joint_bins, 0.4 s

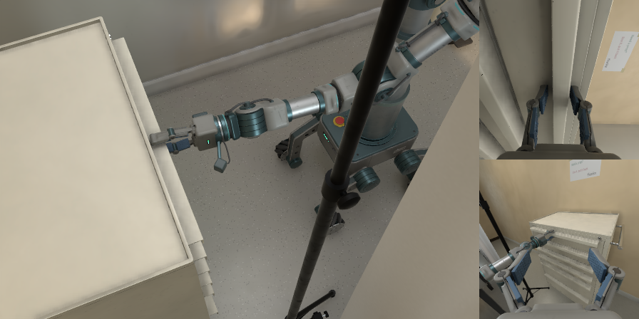R joints 28 67 -36 140 12 -30 -118, 474 -161 248, 82 57 -7, 57 -82 -6, 96. L joints 40 -5 -1 53 -134 4 40, 802 150 76, 99 -12 0, -1 -1 100, 40. Torso joints 463. Camera 867 767 1080, -19 -44 -88, -91 41 -1

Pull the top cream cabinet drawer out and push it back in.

128 128 128 128 128 128 128 255 110 117 145 160 105 145 134 233 128
